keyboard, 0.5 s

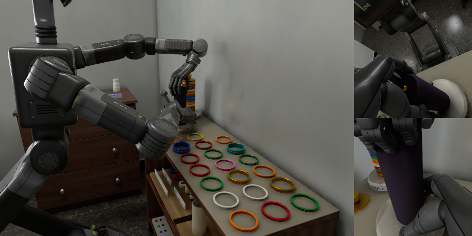R 10 431 1164, -25 72 65, 86 -15 49, 96, tips 15 -13 121, 21 105 125, 4 105 125, -12 106 121, -28 103 103. L 9 290 1174, 0 100 0, 84 0 54, 52, tips 15 -14 124, 21 -81 126, 5 -82 126, -13 -73 121, -27 -76 109. Base. Camera 475, 0 34 94, 100 1 0

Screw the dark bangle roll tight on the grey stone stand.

L> z16 thumb 1 26 3 index 0 -22 2 middle 0 -16 1 ring 0 -15 1 little 0 -12 0
